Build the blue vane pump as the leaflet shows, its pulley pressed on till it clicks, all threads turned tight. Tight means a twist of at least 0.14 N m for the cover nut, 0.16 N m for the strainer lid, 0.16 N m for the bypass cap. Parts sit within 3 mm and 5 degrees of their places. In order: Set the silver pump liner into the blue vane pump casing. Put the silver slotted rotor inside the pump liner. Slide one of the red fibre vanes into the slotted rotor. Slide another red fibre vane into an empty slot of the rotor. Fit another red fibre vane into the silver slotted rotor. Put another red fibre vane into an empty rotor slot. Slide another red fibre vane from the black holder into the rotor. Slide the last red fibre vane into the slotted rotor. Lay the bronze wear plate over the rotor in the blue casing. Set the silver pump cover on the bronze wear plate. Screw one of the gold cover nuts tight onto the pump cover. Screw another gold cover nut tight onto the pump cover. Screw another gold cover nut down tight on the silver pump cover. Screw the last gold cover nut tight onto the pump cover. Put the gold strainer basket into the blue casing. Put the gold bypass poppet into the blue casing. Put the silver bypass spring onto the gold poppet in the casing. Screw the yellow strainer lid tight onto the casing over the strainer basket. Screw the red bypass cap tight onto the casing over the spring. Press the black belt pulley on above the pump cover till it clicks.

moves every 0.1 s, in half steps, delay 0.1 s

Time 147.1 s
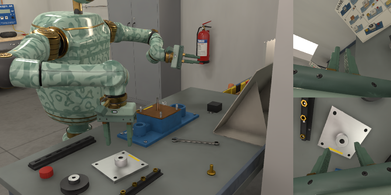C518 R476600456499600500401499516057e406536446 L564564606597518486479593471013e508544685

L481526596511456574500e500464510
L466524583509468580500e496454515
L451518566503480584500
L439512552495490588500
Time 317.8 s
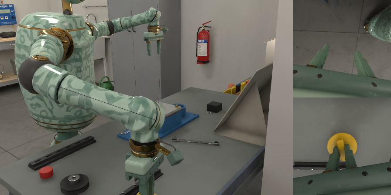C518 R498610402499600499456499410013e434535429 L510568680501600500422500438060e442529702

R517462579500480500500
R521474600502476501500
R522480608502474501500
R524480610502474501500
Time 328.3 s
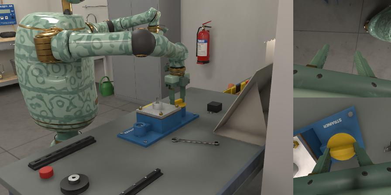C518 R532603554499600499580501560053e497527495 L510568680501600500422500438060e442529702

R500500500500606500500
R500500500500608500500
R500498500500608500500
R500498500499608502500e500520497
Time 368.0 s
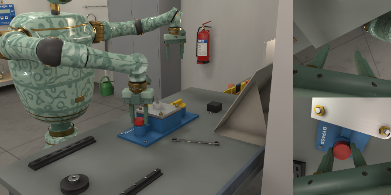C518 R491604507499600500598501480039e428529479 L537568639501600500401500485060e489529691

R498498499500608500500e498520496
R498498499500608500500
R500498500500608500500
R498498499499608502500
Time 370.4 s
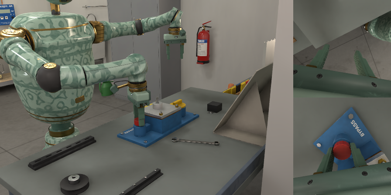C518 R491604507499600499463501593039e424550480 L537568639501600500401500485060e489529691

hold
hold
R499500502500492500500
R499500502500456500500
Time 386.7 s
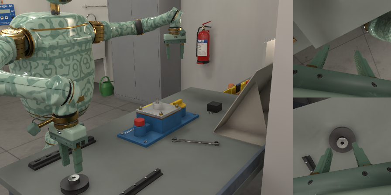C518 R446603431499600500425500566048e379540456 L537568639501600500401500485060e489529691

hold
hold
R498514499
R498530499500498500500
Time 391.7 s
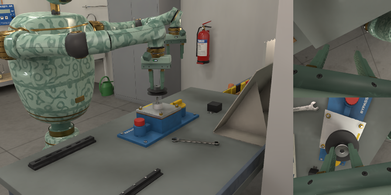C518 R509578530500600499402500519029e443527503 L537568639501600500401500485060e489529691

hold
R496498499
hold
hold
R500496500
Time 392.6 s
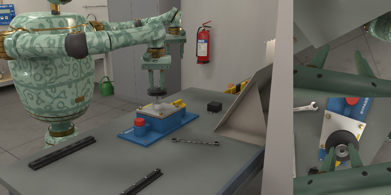C518 R509578530500600499402500519029e443527502 L537568639501600500401500485060e489529691

R497526500
R498528499
R498524499
R498518499
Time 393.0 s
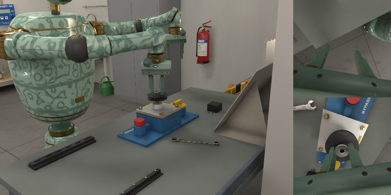C518 R509584530499600499402500518029e443531502 L537568639500600500401500485060e489529691

R500510500
R500504500
hold
hold
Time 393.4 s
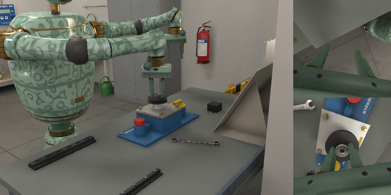C518 R509587530499600499402500518029e443532503 L537568639501600500401500485060e489529691

hold
R498502499
R498504499
R498510499
R498512499
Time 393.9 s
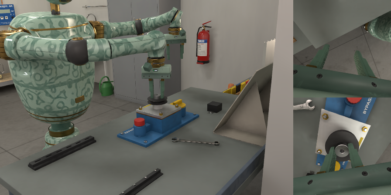C518 R509587530500600499402500518029e443533502 L537568639501600500401500485060e489529691

R498518499
R498524499
R498526499
R498526499
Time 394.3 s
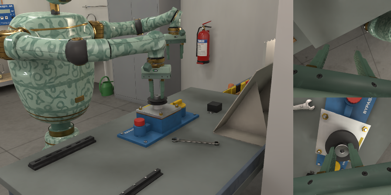C518 R509588530500600499402500519029e443533503 L537568639501600500401501485060e489529691

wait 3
R498522499
R498518499
R498508499
R498500499
R498496499
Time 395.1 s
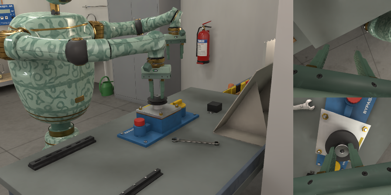C518 R509588530500600499402500519029e443533502 L537568639501600500401501485060e489529691

R498494499
hold
hold
R498494499500500503510
hold
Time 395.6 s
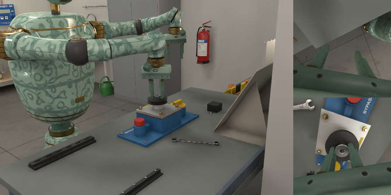C518 R509588530500600499402500519029e443533502 L537568639501600500401500485060e489529691

hold
R499500502500500500500
R499494502
R497484500
R496468499
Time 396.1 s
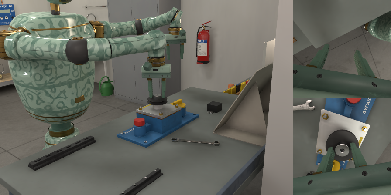C518 R509587530499600499402499519039e443532503 L537568639501600500401500485060e489529691

R497452498
R479446491500500500521
R450450479
R426458465
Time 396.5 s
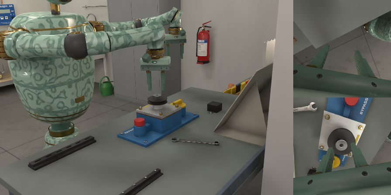C518 R507578530499600499402500519054e442527500 L537568639500600500401500485060e489529691

R414460458500500500500
R412464460e442492422
R414466464
R428472469
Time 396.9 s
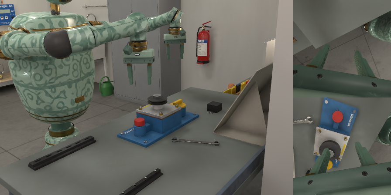C518 R491569522500600499402500519060e431524483 L537568639500600500401500485060e489529691

R449480478
R471490488
R488496496500500500500
hold
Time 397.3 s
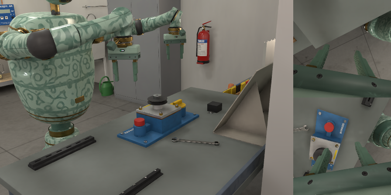C518 R480565517500600499402500519060e423522475 L537568639501600500401500485060e489529691

hold
hold
hold
hold
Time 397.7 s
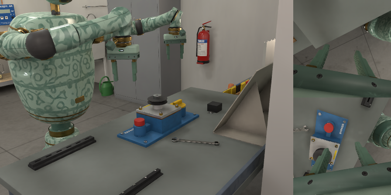C518 R479565517500600499402500519060e423522475 L537568639501600500401500485060e489529691

hold
hold
hold
hold
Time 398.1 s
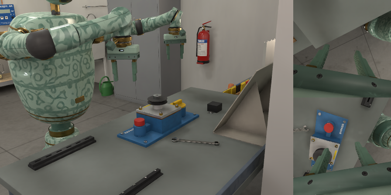C518 R479565517500600499402500519060e423522475 L537568639501600500401500485060e489529691

done
